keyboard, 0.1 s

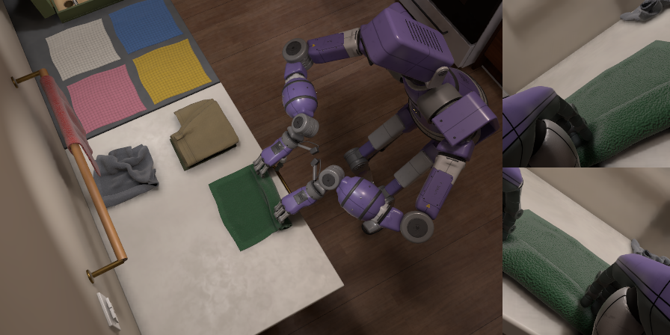R 61 1589 756, -14 98 -11, -87 -17 -45, 45, tips 15 17 124, 21 77 125, 4 77 125, -13 78 121. L 114 1589 609, -17 98 -5, 87 18 45, 45, tips 15 -17 124, 21 -77 125, 4 -77 125, -12 -77 121. Base. Camera 2415, 0 90 44, 100 0 0

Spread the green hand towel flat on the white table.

R> d2 w2 j1 L> d4 w2
